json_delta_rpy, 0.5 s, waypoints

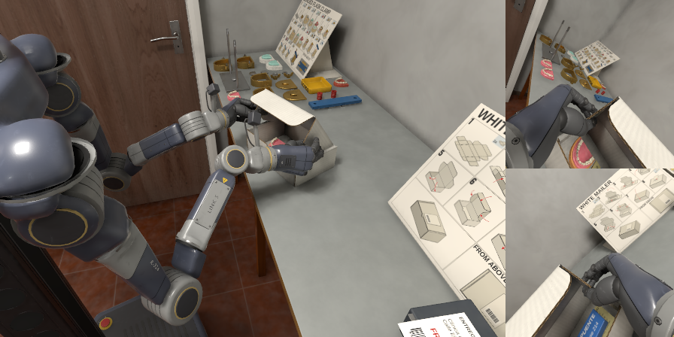R 622 -73 120, 83 51 -25, 52 -85 0, 1, tips 15 38 123, 26 54 126, 6 53 125, -10 43 56, -22 42 51. L 601 145 120, 91 -33 -25, -34 -94 -1, 1, tips 15 -39 124, 24 -55 127, 6 -54 124, -10 -43 56, -22 -42 51. Base. Camera 169 -624 598, 35 70 -62, 88 -47 -3

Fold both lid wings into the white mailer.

{"right": {"position": {"x": 3.9, "y": 7.9, "z": 0.8}, "rotation": {"roll": -0.4, "pitch": 4.6, "yaw": 1.0}, "grip": 0.00, "thumb": {"thumb_x": 1.0, "thumb_y": 15.7, "thumb_z": -5.7}, "index": {"index_x": -4.4, "index_y": -11.7, "index_z": -4.6}, "middle": {"middle_x": -0.7, "middle_y": -9.3, "middle_z": -5.1}, "ring": {"ring_x": -0.3, "ring_y": -0.6, "ring_z": 0.2}, "little": {"little_x": 0.7, "little_y": -0.8, "little_z": 0.6}}, "left": {"position": {"x": 4.8, "y": -8.9, "z": 0.1}, "rotation": {"roll": -0.5, "pitch": 4.6, "yaw": -1.4}, "grip": 0.00, "thumb": {"thumb_x": 1.3, "thumb_y": -18.2, "thumb_z": -7.0}, "index": {"index_x": -4.2, "index_y": 16.2, "index_z": -6.2}, "middle": {"middle_x": -0.8, "middle_y": 8.9, "middle_z": -4.7}, "ring": {"ring_x": -0.1, "ring_y": -0.2, "ring_z": 0.0}, "little": {"little_x": 0.8, "little_y": 0.8, "little_z": 0.7}}, "base": {"forward": 0.1, "left": 0.0, "turn_left": 0.0}}
